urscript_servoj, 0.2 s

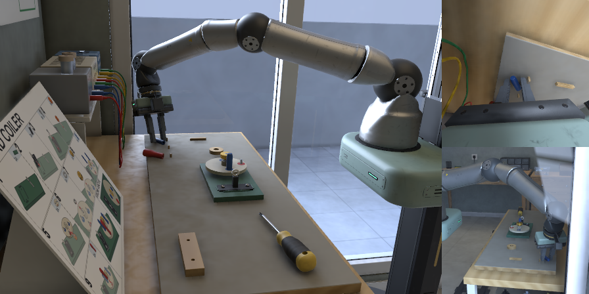R joints 15 69 -33 51 -136 -87 24, 627 -253 33, -13 35 -93, -93 -36 0, 23. Torso joints 456. Base. Camera 705 972 429, -20 -92 -32, -98 20 3
servoj([0.2580, 1.2094, -0.5834, 0.8945, -2.3807, -1.5202, 0.4227])
rq_move(203)
set_torso([0.456])
set_base([0.000, 0.000, 0.0000])

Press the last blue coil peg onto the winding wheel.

servoj([0.2583, 1.2098, -0.5837, 0.8916, -2.3807, -1.5217, 0.4241])
rq_move(255)
